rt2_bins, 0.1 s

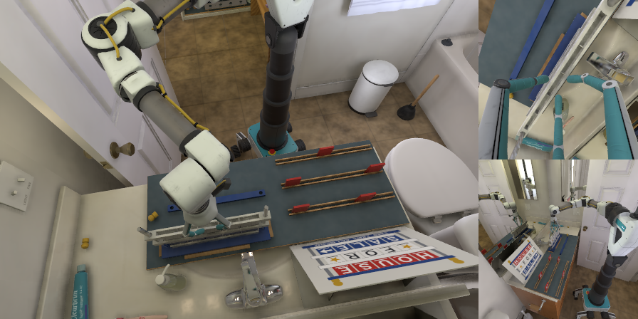R 522 -537 224, -2 0 -100, 97 -24 -2, 40, tips 0 -27 200, 22 13 200, -23 14 200. Base. Camera 737 -507 945, -45 16 -88, 42 90 -5

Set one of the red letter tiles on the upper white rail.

0 122 144 129 128 128 128 209 128 128 128 128 128 128 129 127 128 128 128 128
